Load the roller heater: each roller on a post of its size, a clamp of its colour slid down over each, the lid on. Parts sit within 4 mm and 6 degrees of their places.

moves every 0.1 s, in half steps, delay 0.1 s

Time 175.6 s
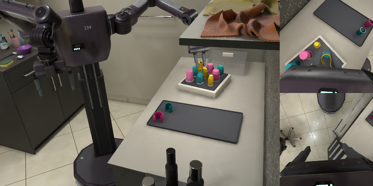C529 R409621469500600500597500525110e354544521 L575662595503588452400500493032e509571662

L516498604500530500500
L514498600500528498500
L512500590502524498500
L508506564502518500500
L504510538500512500500
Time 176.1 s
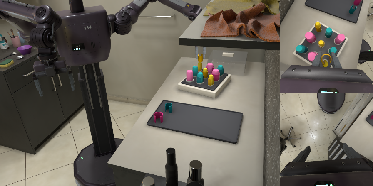C529 R410621469500600500597500525110e354544521 L580662622491588453402500519032e514565656

L502506516
L498500504
hold
hold
L496516502
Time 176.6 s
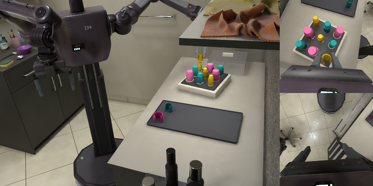C529 R409621469500600500597500525110e354544521 L581664625489588453403500523032e514565656

L496536502e512526502
L496552502e516536502
L498560502e520538498
L498560502e520536496
L496552502e518534496
